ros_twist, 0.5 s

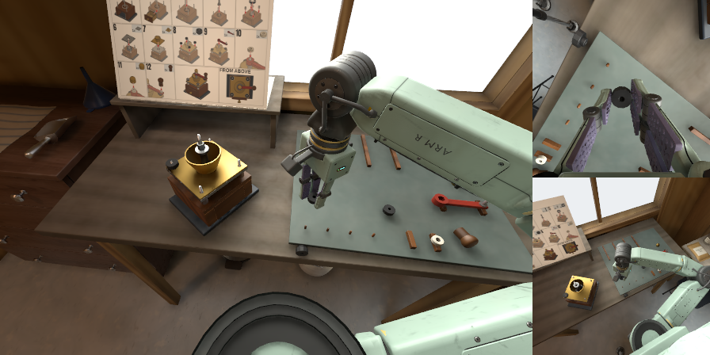R 548 -53 89, 0 0 -100, 80 59 0, 24. Base. Camera 234 10 487, 66 9 -75, 13 -99 0

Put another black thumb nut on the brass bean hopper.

twist: {linear: {x: -0.024, y: 0.146, z: 0.065}, angular: {x: -0.01, y: 0.00, z: 1.25}}
gripper: {position: 0.001}
cmd_vel: {linear: {x: 0.000, y: 0.000}, angular: {z: 0.000}}
